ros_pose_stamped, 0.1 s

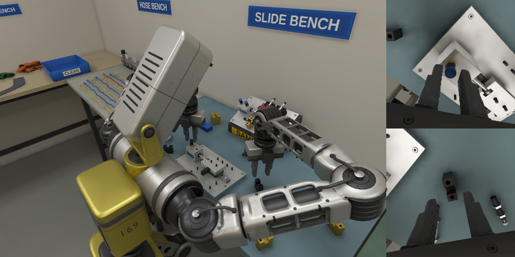R 373 -127 87, 0 0 -100, 84 -54 0, 34. L 305 161 109, 0 0 -100, 51 -86 0, 22. Base. Camera -136 -461 659, 49 67 -55, 78 -62 -6
right_pose: {position: {x: 0.3733, y: -0.1265, z: 0.0873}, orientation: {x: -0.879, y: -0.477, z: 0.000, w: 0.002}}
right_gripper: {position: 0.0337}
left_pose: {position: {x: 0.3053, y: 0.1610, z: 0.1087}, orientation: {x: -0.964, y: -0.265, z: 0.000, w: 0.001}}
left_gripper: {position: 0.0220}
base: {forward: 0.0000, left: 0.0000, turn_left: 0.000}

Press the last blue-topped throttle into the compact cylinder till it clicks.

right_pose: {position: {x: 0.3734, y: -0.1265, z: 0.0872}, orientation: {x: -0.879, y: -0.477, z: 0.000, w: 0.001}}
left_pose: {position: {x: 0.3095, y: 0.1648, z: 0.1277}, orientation: {x: -0.961, y: -0.278, z: 0.000, w: 0.001}}
